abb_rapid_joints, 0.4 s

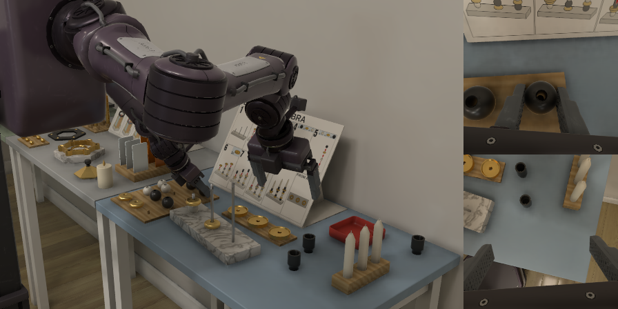R joints 116 105 -124 132 -61 -15 96, 392 -345 270, 41 13 -90, 29 -96 0, 110. L joints 66 35 -121 76 -8 -27 112, 583 191 26, 59 -9 -80, -16 -99 0, 34. Torso joints 918. Base. Camera -353 -1063 709, 60 72 -34, 77 -64 0
T_ROB_R: MoveAbsJ [115.8,104.6,-124.2,131.7,-61.3,-14.7,95.8], vmax, fine, tool0;
T_ROB_R: g_MoveTo 110.0;
T_ROB_L: MoveAbsJ [66.4,35.4,-121.3,76.0,-7.9,-26.6,112.5], vmax, fine, tool0;
T_ROB_L: g_MoveTo 34.4;
Set_torso [918.1];
Set_base [0.0,0.0,0.0];

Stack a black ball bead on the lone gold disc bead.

T_ROB_R: MoveAbsJ [115.8,104.7,-124.2,131.7,-61.3,-14.7,95.8], vmax, fine, tool0;
T_ROB_L: MoveAbsJ [67.8,37.1,-120.5,79.0,-9.4,-27.7,112.3], vmax, fine, tool0;
T_ROB_L: g_MoveTo 28.4;
Set_base [0.1,0.0,0.0];
